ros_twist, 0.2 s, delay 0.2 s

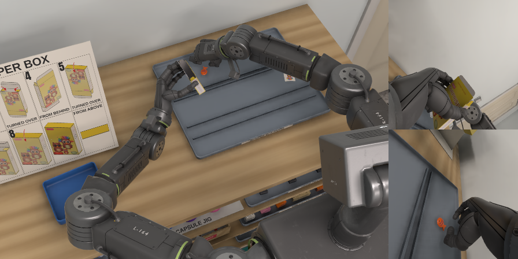R 722 -53 35, 28 -19 -94, 56 83 0, 10, tips 14 24 90, 15 56 92, 5 37 63, -8 34 55, -18 33 50. L 601 60 184, 5 -93 36, -100 -7 -4, 55, tips 14 -6 104, 17 -74 106, 3 -74 105, -11 -73 102, -23 -71 92. Base. Camera -112 394 1182, 47 -24 -85, -40 -91 3

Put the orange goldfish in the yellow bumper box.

right_twist: {linear: {x: -0.009, y: 0.012, z: -0.099}, angular: {x: 0.00, y: -0.03, z: -0.10}}
right_gripper: {position: 0.010}
right_thumb: {thumb_x: 0.000, thumb_y: 0.000, thumb_z: 0.000}
right_index: {index_x: 0.000, index_y: 0.000, index_z: 0.000}
right_middle: {middle_x: 0.000, middle_y: 0.000, middle_z: 0.000}
right_ring: {ring_x: 0.000, ring_y: 0.000, ring_z: 0.000}
right_little: {little_x: 0.000, little_y: 0.000, little_z: 0.000}
left_twist: {linear: {x: 0.000, y: 0.000, z: 0.000}, angular: {x: 0.00, y: 0.00, z: 0.00}}
left_gripper: {position: 0.040}
left_thumb: {thumb_x: 0.000, thumb_y: 0.000, thumb_z: 0.000}
left_index: {index_x: 0.000, index_y: 0.000, index_z: 0.000}
left_middle: {middle_x: 0.000, middle_y: 0.000, middle_z: 0.000}
left_ring: {ring_x: 0.000, ring_y: 0.000, ring_z: 0.000}
left_little: {little_x: 0.000, little_y: 0.000, little_z: 0.000}
cmd_vel: {linear: {x: 0.000, y: 0.000}, angular: {z: 0.00}}
